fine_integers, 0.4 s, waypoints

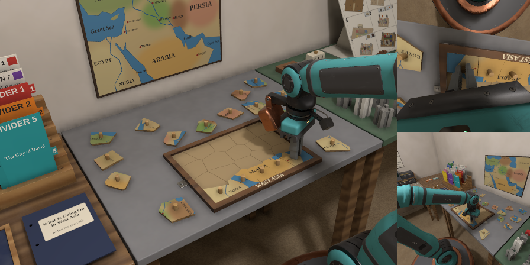R 337 93 27, 0 0 -100, -72 70 0, 10. Camera -534 419 702, 83 -6 -55, -11 -99 -6
33664,9338,2685,-12182,28926,-2,1024

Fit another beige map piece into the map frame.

33644,9402,2611,-12179,28934,21,2224
